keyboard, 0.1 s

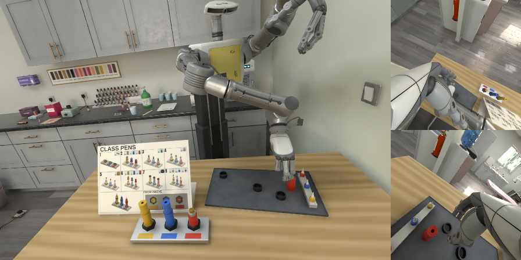R 282 485 613, -1 100 0, -17 0 -99, 46, tips 13 20 134, 25 82 135, 7 82 135, -11 43 71. L 251 7 603, -67 73 13, -52 -59 62, 104, tips 9 10 133, 25 -112 135, 6 -113 135, -11 -113 131. Base. Camera 593, -5 40 91, 99 12 0

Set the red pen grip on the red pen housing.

R> d11 f7 w3 q2 x1
